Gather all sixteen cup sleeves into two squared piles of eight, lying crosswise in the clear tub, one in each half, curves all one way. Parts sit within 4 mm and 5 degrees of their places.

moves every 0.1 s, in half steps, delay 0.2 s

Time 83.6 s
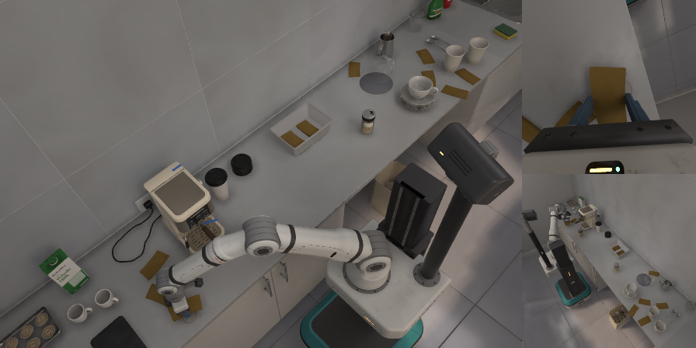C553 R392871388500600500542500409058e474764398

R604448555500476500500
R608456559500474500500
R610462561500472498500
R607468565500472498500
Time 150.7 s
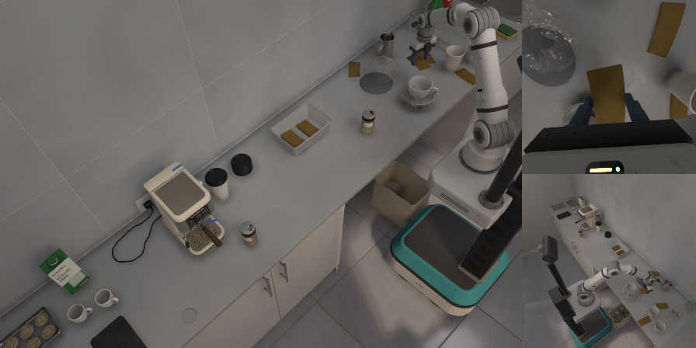C553 R648851665500600500584499555058e669748586

R390482455500420500500
R391488451500420500500
R391492449498420500500
R389494447498420502500
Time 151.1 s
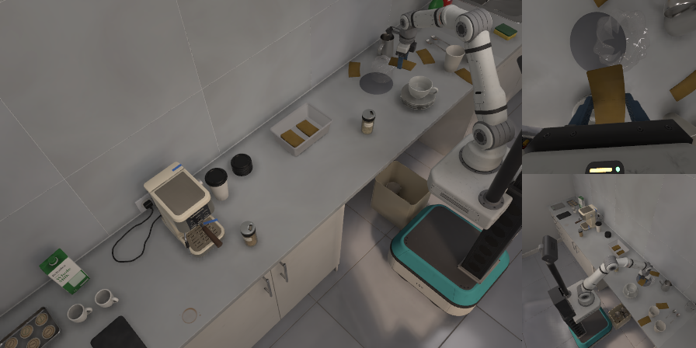C553 R625847656501600501539499592058e659746580

R388498445500420502500
R388498443500420502500
R388500443500420500500
R388502443500420500500
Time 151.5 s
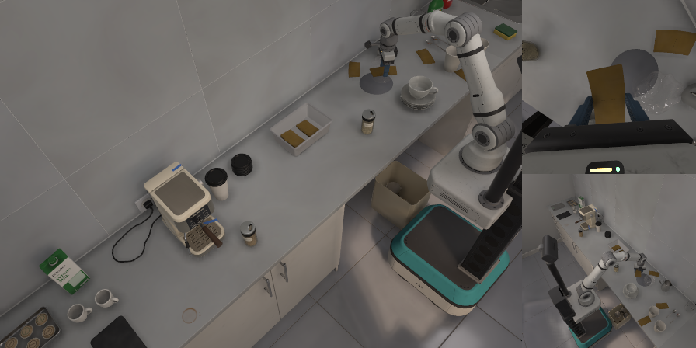C553 R602846644500600500481500598058e649746576

R388504443500420502500
R388502443500420502500
R388504443500420502500
R386504442500420502500
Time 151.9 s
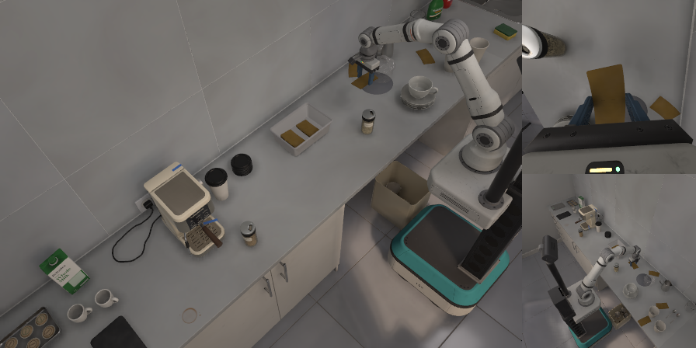C553 R578847631501600500430500571058e638750571

R386506440498422502500
R388508441500422500500
R388512441500420500500
R386516438500420502500
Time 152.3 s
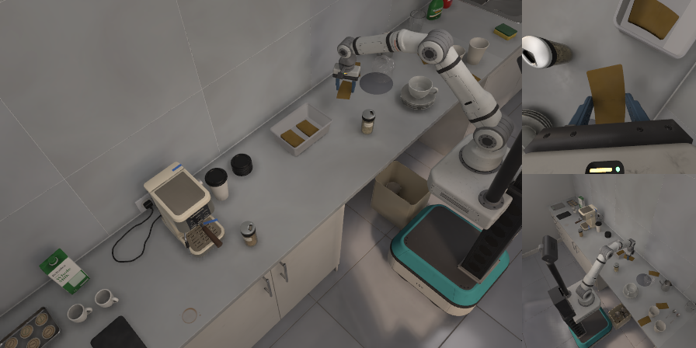C553 R554848619501600500402501521058e625757567

R388522441500420502500
R390528441500422502500
R396542442500428502500
R408560445500438502500
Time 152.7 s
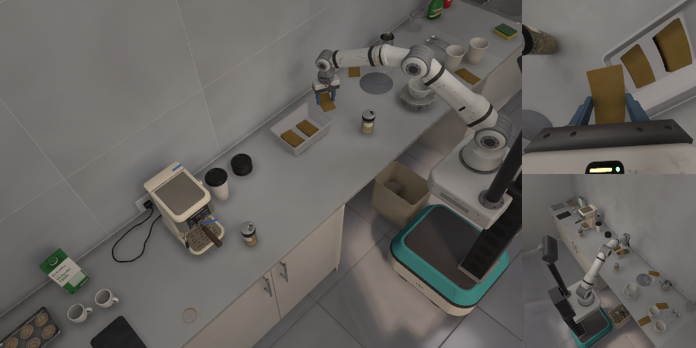C553 R531852606500600501407501463058e610771563

R436584458500458502500
R463598473500478502500
R485586490500492500500
R496562498500498500500
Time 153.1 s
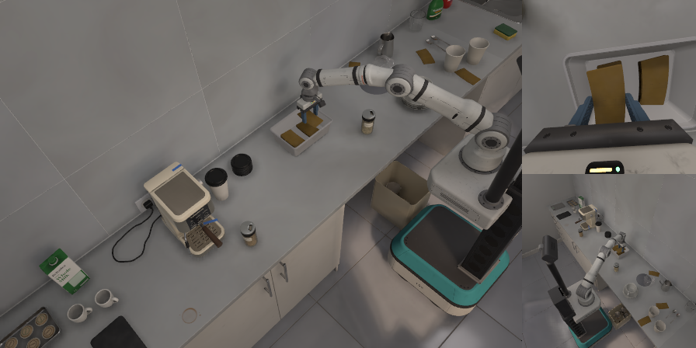C553 R516869596500600500424500435058e599788561

R500536500
R502520500
hold
hold
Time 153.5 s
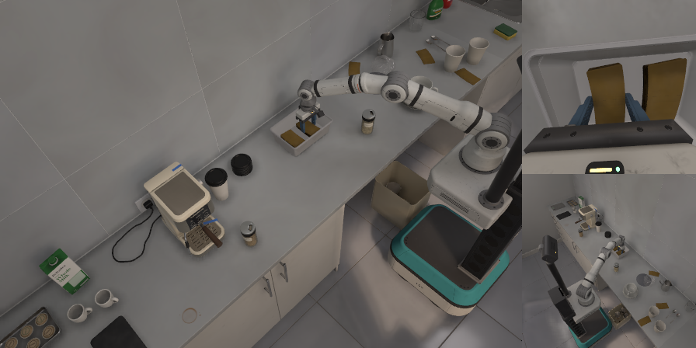C553 R516878596500600500425500434058e598793561

hold
R500500500
hold
R502500500
R502500500498500500500
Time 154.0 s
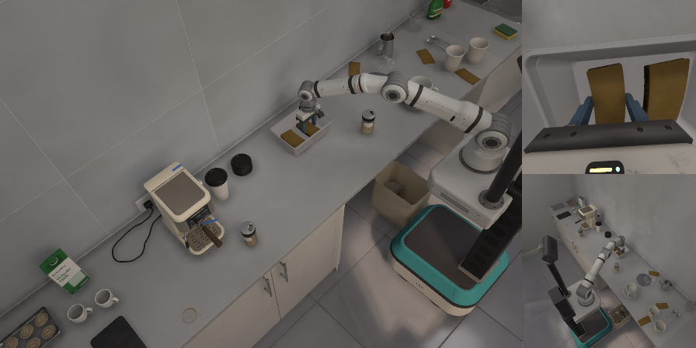C553 R516879596500600500425500434058e597793561

R502500500
hold
R500498500500500500510
R502498500500500500507
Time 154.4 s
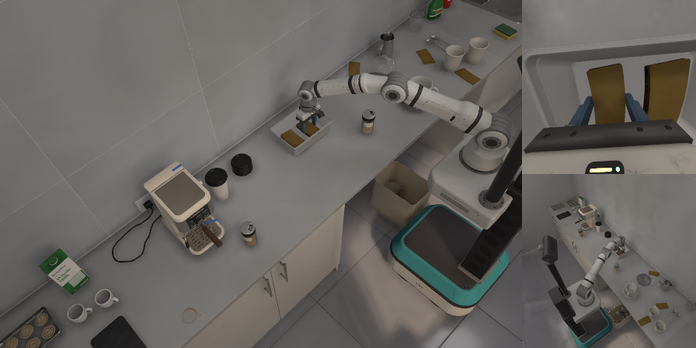C553 R516879596500600499425500434058e598793561

hold
hold
R500484500500500500509
R500458500
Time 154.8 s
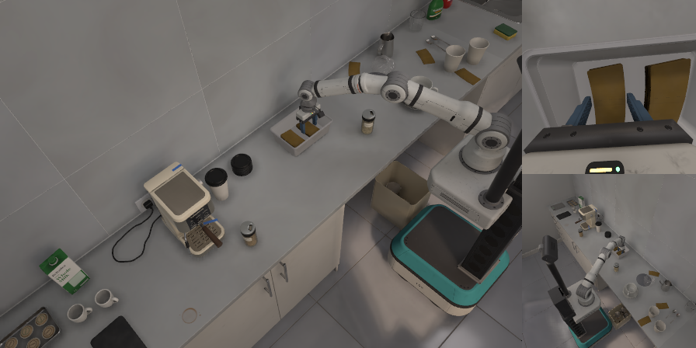C553 R516879596500600499425500434065e598793561

R502426500500502500500
R508400501500504500500
R529394507500510500500
R558408517500520500500
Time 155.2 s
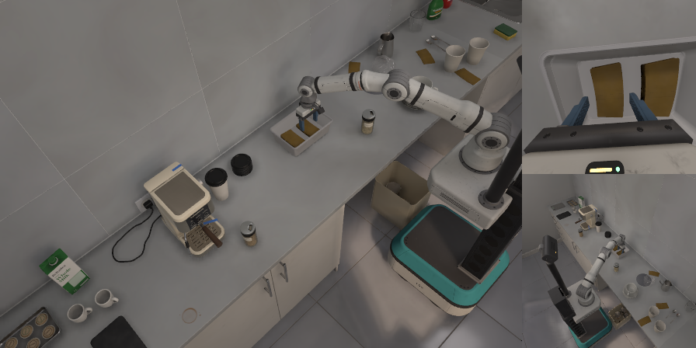C553 R516868596500600499424500435074e600786561

R588434526500530500500
R611458533500536500500
R623478537500542500500
R628490539500546498500
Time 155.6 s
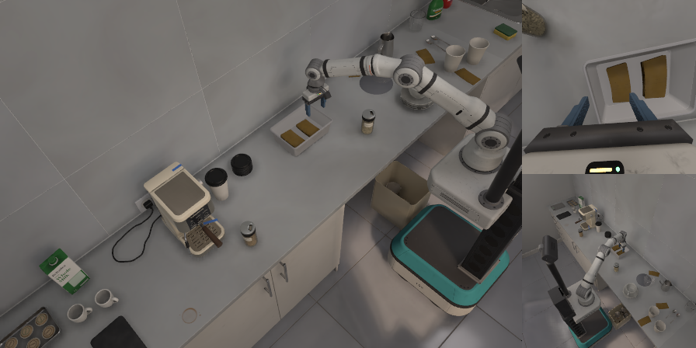C553 R530851601499600500414499448074e613766561

R628496539500550498500
R626498539500552498500
R628498539500554498500
R628500539500558498500
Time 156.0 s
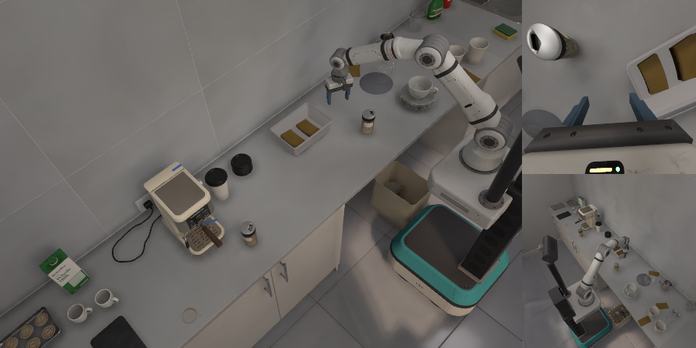C553 R557849609499600500402499480074e630751562

R626500539500560500500
R627500537500562500500
R629498537500564498500
R628498539500564498500
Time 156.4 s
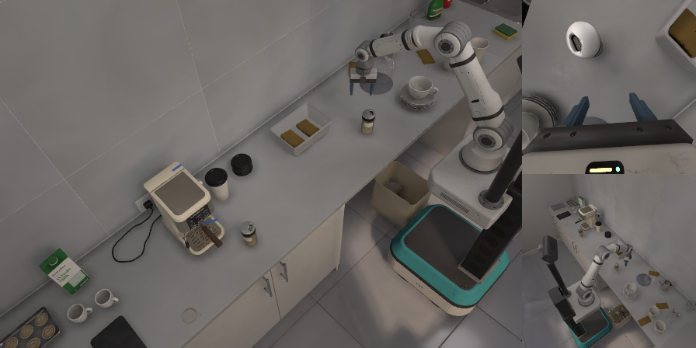C553 R583849618499600500403499523074e645742563

R626500541500566498500
R626500539498566498500
R626500539500566498500
R628500539500566498500
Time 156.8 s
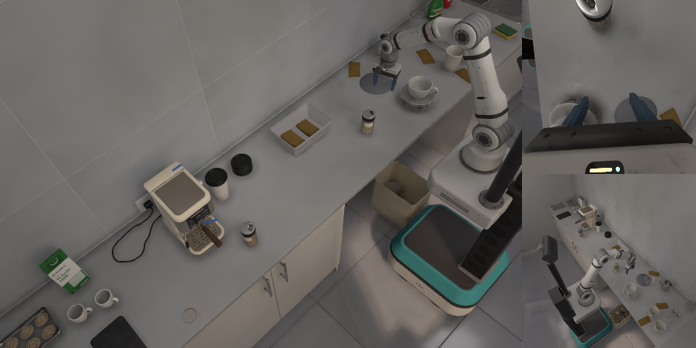C553 R610849626499600500424499565074e657737564

R628498539500568498500
R626498541500568498500
R626500541500566498500
R626500541500564498500
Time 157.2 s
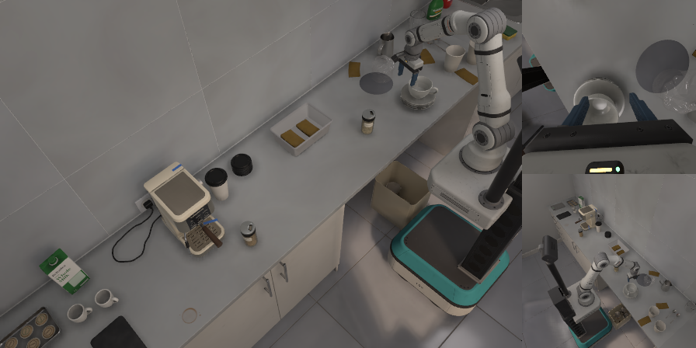C553 R637849634499600500464500593074e669735566

R628500541500562498500
R628500541500562498500
R628500541500560498500
R628498541500558498500
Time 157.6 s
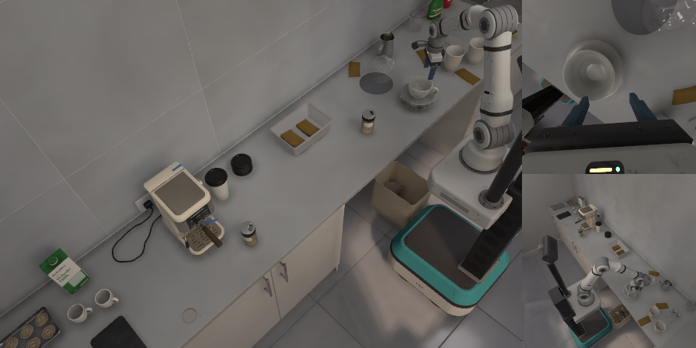C553 R664849643499600500511500599074e679736570

R628500541500554500500
R628502541500552500500
R626510541500550498500
R624520541500546498500
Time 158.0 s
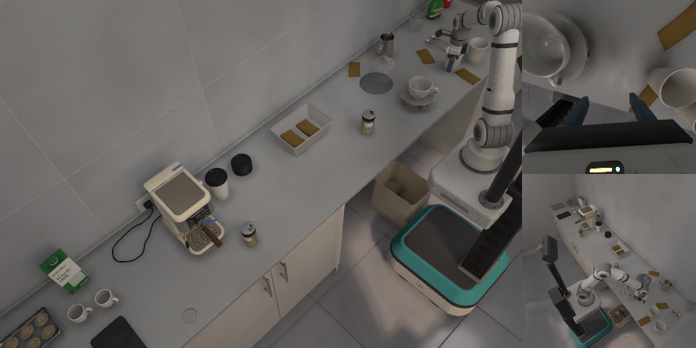C553 R691849651499600500550500587074e689739576

R608540537500540498500
R587564528500534498500
R556574519500526498500
R527568509500518498500
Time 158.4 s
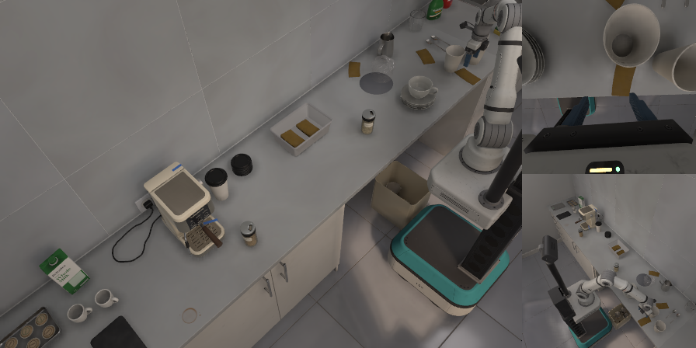C553 R715855659499600500575500566074e699746585

R507550505502512498500
R500530502
R498514500500502500500
R500506500
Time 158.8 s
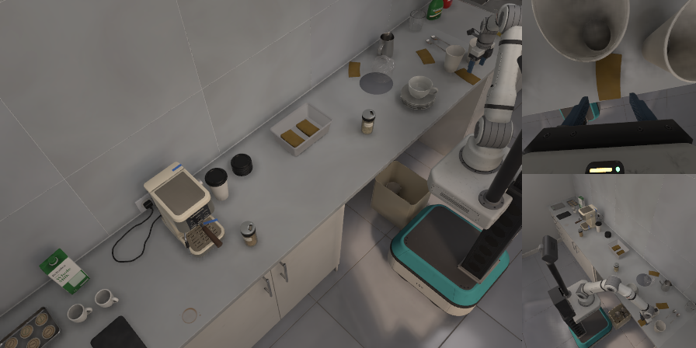C553 R720868661500600501583500556074e702751591

hold
hold
hold
R500520500
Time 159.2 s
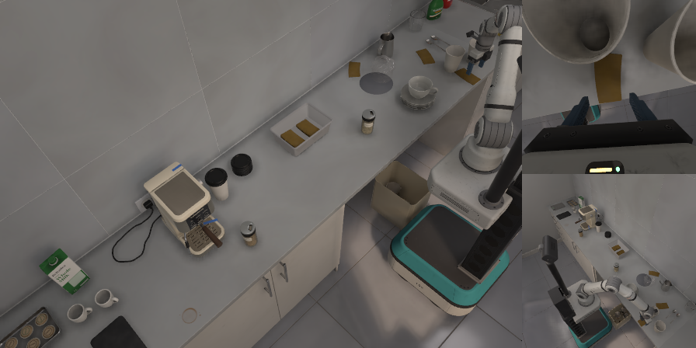C553 R721869661500600500583500556074e702752591

R500542498
R500554498
R500550498
R500538498
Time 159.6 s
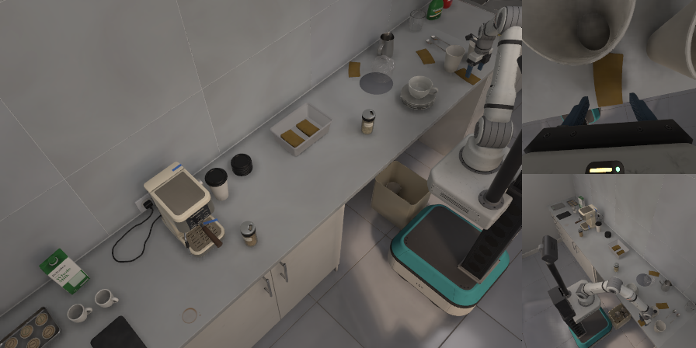C553 R721876661500600500583500556074e703755594

R500526500500500500460
R500516500500500500460
R498510500500500500460
R500504500500500500460
